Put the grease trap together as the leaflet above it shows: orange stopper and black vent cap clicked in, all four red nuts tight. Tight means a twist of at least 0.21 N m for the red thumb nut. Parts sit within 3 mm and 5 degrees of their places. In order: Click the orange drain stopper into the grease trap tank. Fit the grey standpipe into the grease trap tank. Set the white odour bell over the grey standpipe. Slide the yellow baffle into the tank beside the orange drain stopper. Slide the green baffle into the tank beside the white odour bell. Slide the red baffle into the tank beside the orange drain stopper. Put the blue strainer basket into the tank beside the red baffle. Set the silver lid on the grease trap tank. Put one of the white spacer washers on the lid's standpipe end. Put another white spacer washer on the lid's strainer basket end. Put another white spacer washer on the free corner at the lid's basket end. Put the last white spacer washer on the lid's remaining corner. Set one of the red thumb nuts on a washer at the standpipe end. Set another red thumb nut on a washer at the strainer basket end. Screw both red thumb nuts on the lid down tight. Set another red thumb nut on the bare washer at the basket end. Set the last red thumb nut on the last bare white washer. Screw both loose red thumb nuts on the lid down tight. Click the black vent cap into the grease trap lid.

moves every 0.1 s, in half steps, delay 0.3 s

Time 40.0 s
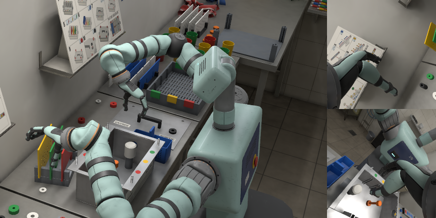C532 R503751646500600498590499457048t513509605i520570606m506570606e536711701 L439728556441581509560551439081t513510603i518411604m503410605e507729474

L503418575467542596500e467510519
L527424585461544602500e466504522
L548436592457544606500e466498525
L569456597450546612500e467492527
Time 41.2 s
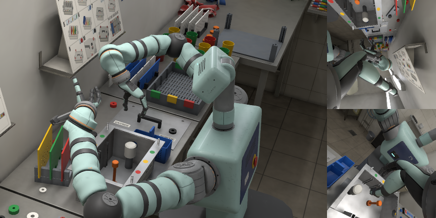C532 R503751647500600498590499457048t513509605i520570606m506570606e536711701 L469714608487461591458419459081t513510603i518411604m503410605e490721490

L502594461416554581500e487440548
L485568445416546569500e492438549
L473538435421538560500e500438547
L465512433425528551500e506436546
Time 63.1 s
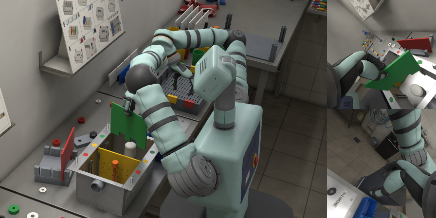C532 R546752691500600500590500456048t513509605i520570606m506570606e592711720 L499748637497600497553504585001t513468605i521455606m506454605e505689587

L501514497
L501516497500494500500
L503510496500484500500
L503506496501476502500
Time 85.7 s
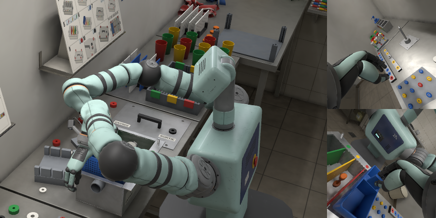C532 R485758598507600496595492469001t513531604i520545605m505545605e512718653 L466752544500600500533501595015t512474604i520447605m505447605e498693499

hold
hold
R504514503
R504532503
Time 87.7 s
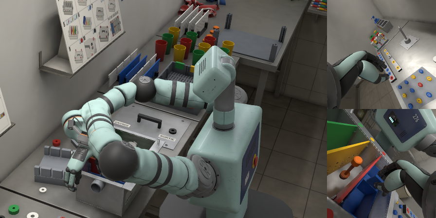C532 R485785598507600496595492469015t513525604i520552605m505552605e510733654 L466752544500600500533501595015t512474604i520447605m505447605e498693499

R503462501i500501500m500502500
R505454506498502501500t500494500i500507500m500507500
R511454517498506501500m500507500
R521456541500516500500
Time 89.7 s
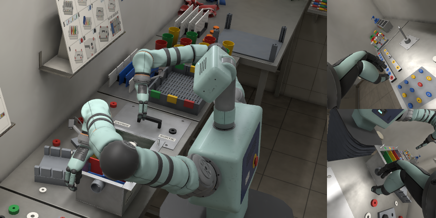C532 R512779687499600498493498400034t513516605i520562605m505562605e582728725 L466752545500600499533501595015t512474604i520447605m505447605e498693499

R525550604504526498500
R522544585503518501500
R517534554503510501500
R510520527
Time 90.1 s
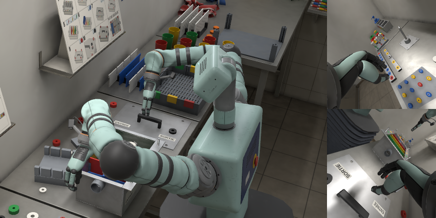C532 R518790712500600499469499405034t513516605i520562605m505562605e591728725 L466752545500600499533501595015t512474604i520447605m505447605e498693499

R502506508
R500500500
hold
hold
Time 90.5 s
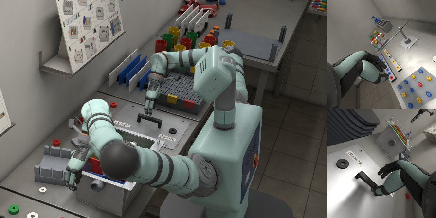C532 R520796721500600500465500406034t513516605i520562605m505562605e592730725 L466752545500600499533501595015t512474604i520447605m505447605e498693499

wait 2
R500496496
R499496494
hold
R501496497
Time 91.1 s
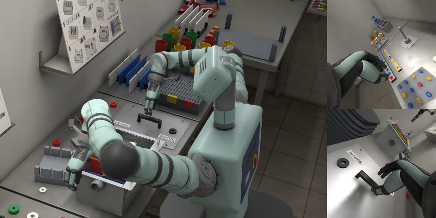C532 R520796721500600500465500406034t513516605i520562605m505562605e592730725 L466752545500600499533501595015t512474604i520447605m505447605e498693499

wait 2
R501512497500502500500
R500526496
R501528497e490510503
R502526499e490506503
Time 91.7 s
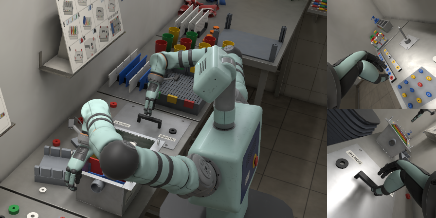C532 R519796720500600500465500406034t513516605i520562605m505562605e592730725 L466752545500600499533501595015t512474604i520447605m505447605e498693499

R503524496
R503524496t500504500i500497500m500498500
R502522499t500506500i500495500m500495500
R502520499t500506500
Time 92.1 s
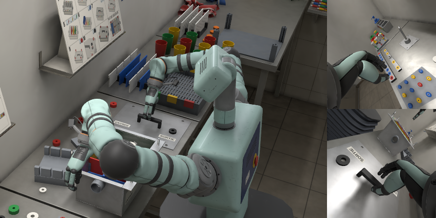C532 R519803720500600500464500407034t513516605i520562605m505562605e590732725 L466752545500600499533501595015t512474604i520447605m505447605e498693499

R501512497t500506500i500495500m500495500
R501502497t500505500i500495500m500495500
Rt500505500i500495500m500495500
Rt500505500i500495500m500495500
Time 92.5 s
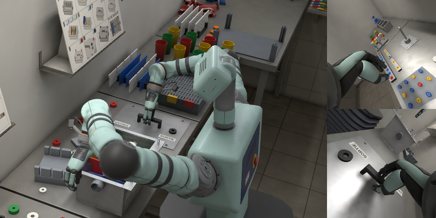C532 R519808720500600500464500407024t513521605i520558605m505558605e589735726 L466752545500600499533501595015t512474604i520447605m505447605e498693499

Rt500505500i500495500m500495500
R502496499498500501500t499505500i500495500m500495500
Rt499506500i500495500m500495500
R501498497500500500500t500500499i500495500m500495500
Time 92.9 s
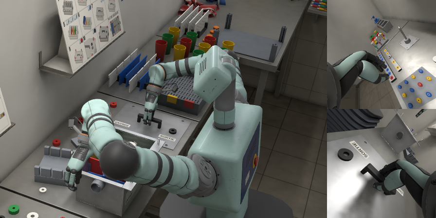C532 R519809720500600500464500407014t513526605i520553605m505553605e589735726 L466752545500600499533501595015t512474604i520447605m505447605e498693499

Ri500494500m500495500
R501496497i500499500m500495500
Rt500506499i499498499m500500499
Rt500512497i498496497m500499498
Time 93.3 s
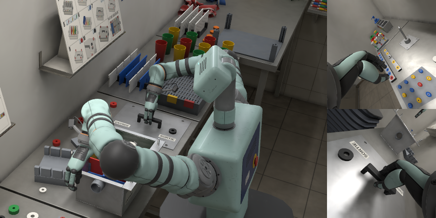C532 R519809720500600499464499407005t513529605i521547606m505546605e589735726 L466752545500600499533501595015t512474604i520447605m505447605e498693499

Rt501516495i498494497m500498497
Ri498494497
Rt501511496i499493498
Rt501510497
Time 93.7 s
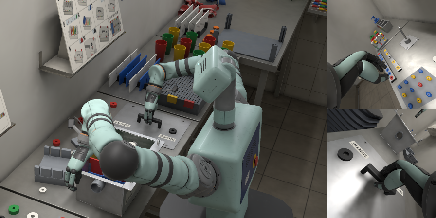C532 R519809720500600500464499407002t513531604i520546605m505544604e589735726 L466752545500600499533501595015t512474604i520447605m505447605e498693499

R502492495
R502490495i498492497
hold
hold
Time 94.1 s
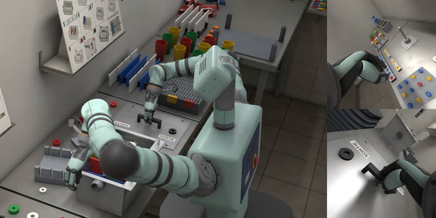C532 R519809720500600499464499407000t513532604i521546606m506543603e589735726 L466752545500600499533501595015t512474604i520447605m505447605e498693499

hold
R501490497
R501488497
R501484497
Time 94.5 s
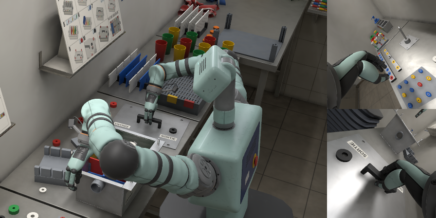C532 R519809720500600499464499407000t512532604i520546605m506543603e589735726 L466752545500600499533501595015t512474604i520447605m505447605e498693499

R501478497
R503474496
R501462497500498500500
R498442496500496500500
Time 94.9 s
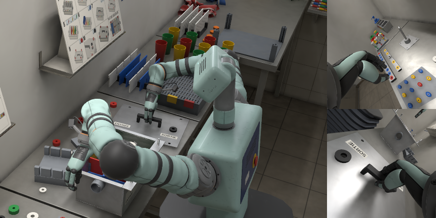C532 R519807720500600500464499407000t512532604i520546605m506544603e589734726 L466752545500600499533501595015t512474604i520447605m505447605e498693499

R495426496500490500500
R494418492500480500500
R489410488500472500500
R483402480500464500500
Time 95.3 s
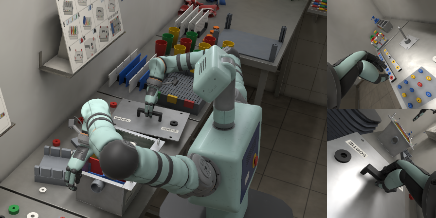C532 R519797720500600500468499405000t512532604i520546605m506544603e590730725 L466752545500600499533501595015t512474604i520447605m505447605e498693499

R479396464500454500500t503511496m499497499
R475396448500446500500
R471400427500440500500
R469408410500438500500
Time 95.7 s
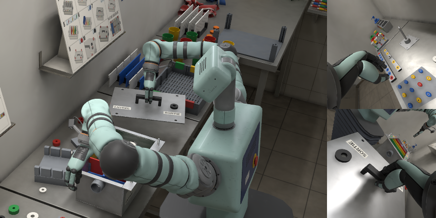C532 R515777716499600500495500400000t512532604i520546605m506544603e584727725 L466752545500600499533501595015t512474604i520447605m505447605e498693499

R467422395500438500500
R469438381499440498500e408474467
R472454374499444498500e406478464
R475468371500450500500e407486456
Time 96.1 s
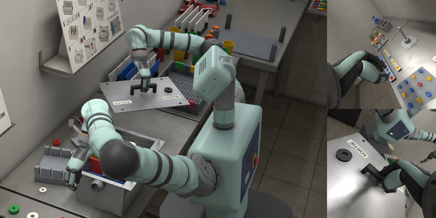C532 R508758698499600500541500409000t513533604i520546605m505543603e568722722 L466752545500600499533501595015t512474604i520447605m505447605e498693499

R478482372500456500500e409496451
R479490373500462500500e411496443
R480498380498468501500
R483502387498470501500
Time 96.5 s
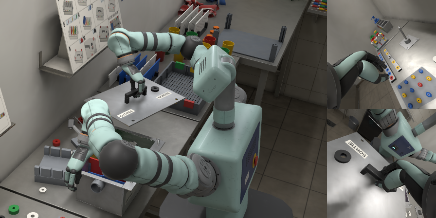C532 R501752670500600500573500432000t512533604i520546605m505543603e547719712 L466752545500600499533501595015t512474604i520447605m505447605e498693499

R488508396498476501500
R488512405498480501500
R489514415498484501500
R491514428498488501500
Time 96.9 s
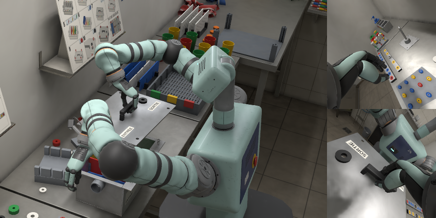C532 R497754644500600501587500451000t512533604i520546605m505543603e530719698 L466752545500600499533501595015t512474604i520447605m505447605e498693499

R493514440498490501500t503510497i498492497
R494514451498492501500
R497514465
R499512476498498501500
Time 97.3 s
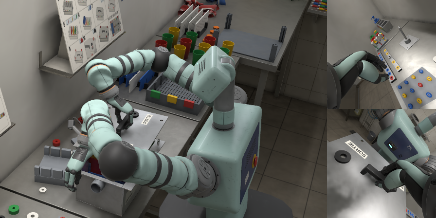C532 R494758627500600501592500461000t512533604i520546605m505543603e521721685 L466752544500600499533501595015t512474604i520447605m505447605e498693499

R500508487498498501500
R503506496
hold
R504496503
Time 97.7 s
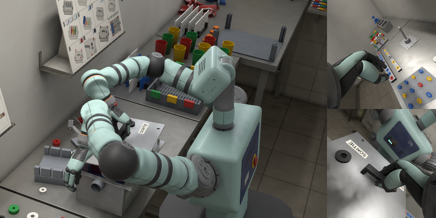C532 R493762621500600500593500464000t512532604i520546605m505543603e518724680 L466752544500600500533501595015t512474604i520447605m505447605e498693499

hold
hold
hold
hold
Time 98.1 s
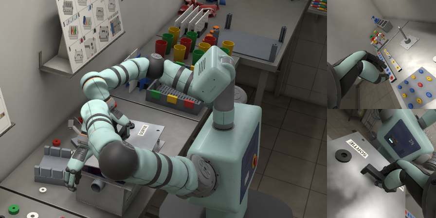C532 R493763621500600500593500464000t512532604i520546605m505543603e518724681 L466752544500600499533501595015t512474604i520447605m505447605e498693499

hold
R506494503
R507496505
hold
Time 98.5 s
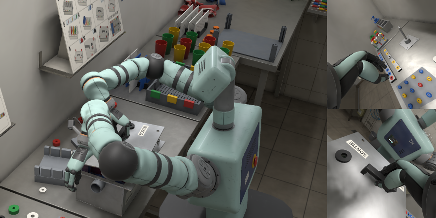C532 R493763621500600500593500464000t512532604i520546605m505543603e518724681 L466752544500600500533501595015t512474604i520447605m505447605e498693499

hold
hold
R504496500500502500500
R503500501500506500500
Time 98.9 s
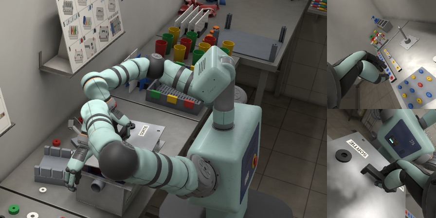C532 R493764622500600500593500464000t513532604i520546605m505543603e518725681 L466752544500600499533501595015t512474604i520447605m505447605e498693499

R501506502500510500500
R499512503500514500500
R501514502
R504510503
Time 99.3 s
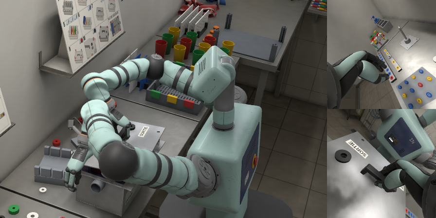C532 R493766622500600500592500460000t513532604i520546605m505543603e518727682 L466752544500600500533501595015t512474604i520447605m505447605e498693499

R504504500
R504500500
hold
hold
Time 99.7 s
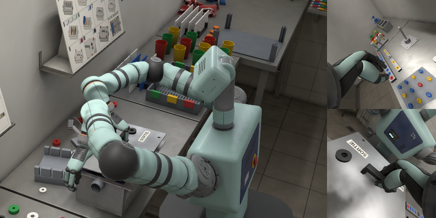C532 R493769622500600500590500456000t513532604i520546605m505543603e518729683 L466752544500600499533501595015t512474604i520447605m505447605e498693499

hold
R503494501
R503500501
R504508500
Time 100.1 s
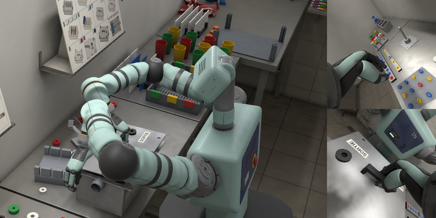C532 R493770622500600500590500456000t513532604i520546605m505543603e518730683 L466752544500600500533501595015t512474604i520447605m505447605e498693499

R505512502
R504512503
R503514501t501507498i498494498m500498499
R504508500t500502499i499498499m500499499
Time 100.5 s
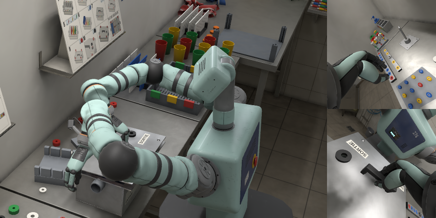C532 R493773622500600500590500456000t513532604i520546605m505543603e518731683 L466752544500600500533501595015t512474604i520447605m505447605e498693499

Rt500499500i500501500m500501500
R503498501t500498500m500502500
Rt500498500i500502500m500503500
Rt500498500i500502500m500503500
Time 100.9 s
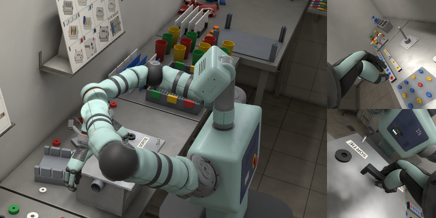C532 R493775622500600500590500456000t512532604i520546605m505543603e518733683 L466752544500600500533501595015t512474604i520447605m505447605e498693499

Rt500495500i500506500m500506501
Rt501489500i500511500m500512501
Rt501488500i500513500m500515501
Rm500512501
Rt500495500
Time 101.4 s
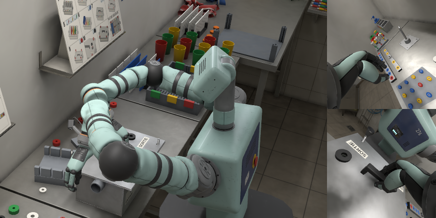C532 R493775622500600500590500456009t512527604i520551605m505548604e518733683 L466752544500600500533501595015t512474604i520447605m505447605e498693499

hold
hold
R503476501t500499500
R503456501
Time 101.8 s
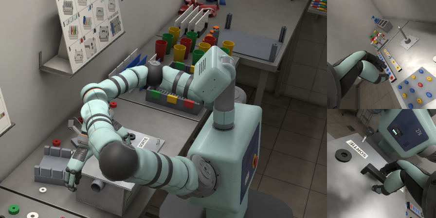C532 R493775622500600500590500456032t513517604i520562605m505562605e518733683 L466752544500600500533501595015t512474604i520447605m505447605e498693499

R505446502
R511440503
R525432514
R541430530
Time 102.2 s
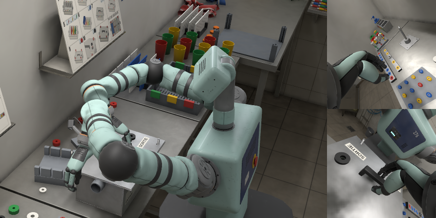C532 R493769622500600500590500456033t513516604i520562605m505562605e518728683 L466752544500600500533501595015t512474604i520447605m505447605e498693499

R553440558
R555458582
R542494598e561502577
R526530606
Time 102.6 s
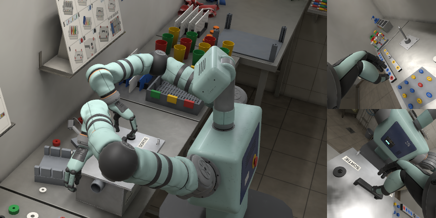C532 R499755627500600500590500456033t513516604i520562605m505562605e524721691 L466752544500600500533500595015t512474604i520447605m505447605e498693499

R510554605
R498568598
R489576591
R483580588
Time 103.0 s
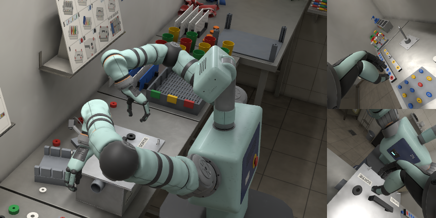C532 R506757648499600500590500456033t513516604i520562605m505562605e537722706 L466752545500600500533501595015t512474604i520447605m505447605e498693499

R476582583
R469584579
R464584578
R460584575
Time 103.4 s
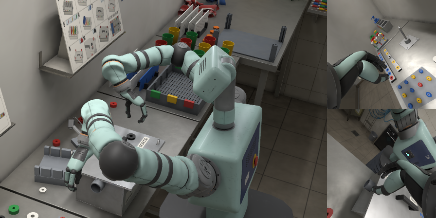C532 R503774668500600499590499456033t513516604i520562605m505562605e543727711 L466752545500600500533501595015t512474604i520447605m505447605e498693499

R453580570
R451572562
R460554544
R473536526
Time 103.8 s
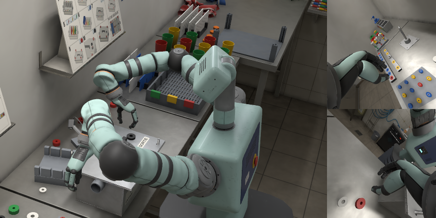C532 R494793685501600499590499456033t513516604i520562605m505562605e538734709 L466752545500600499533501595015t512474604i520447605m505447605e498693499

R486518512
hold
hold
hold
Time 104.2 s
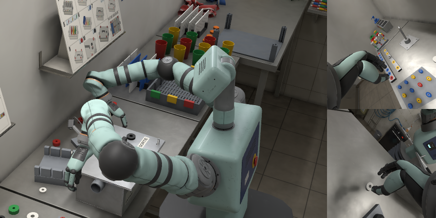C532 R486803693501600500590499456034t513516604i520562605m505562605e532738703 L466752545500600499533501594015t512474604i520447605m505447605e498693499

R502500499
hold
R502500499
R504514498
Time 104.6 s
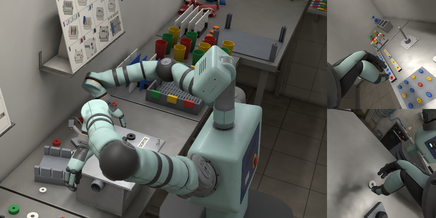C532 R485804694500600500590500456034t513516604i520562605m505562605e532739703 L466752545500600499533501595015t512474604i520447605m505447605e498693499

R503530496t500503500i500497500m500498500
R501532497498500501500t500505500i500495500m500496500
R502528499t500505500i500495500m500496500
R503514501t500504500i500495500m500496500
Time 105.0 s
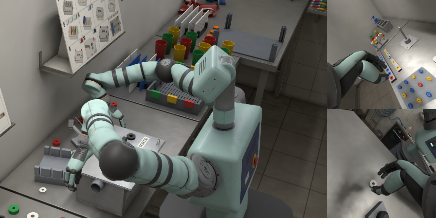C532 R485806693500600500590500456034t513516604i520562605m505562605e532740703 L466752545500600499533501595015t512474604i520447605m505447605e498693499

R504502500t500504500i500495500m500496500
Rt500504500i500495500m500496500
Rt500504500i500495500m500496500
Rt500499500i500494500m500496500
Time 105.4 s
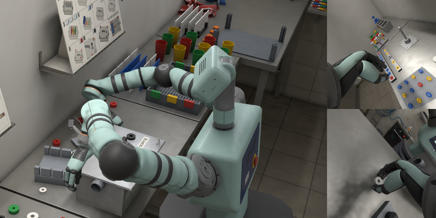C532 R485812693500600499590500456023t513521604i520556605m505557605e531744702 L466752545500600499533501595015t512474604i520447605m505447605e498693499

Rt500503499i499498499m500499499
Rt501509498i499497499m500498499
Rt501515496i499496498m500497498
Rt502515496i499494498m500495498
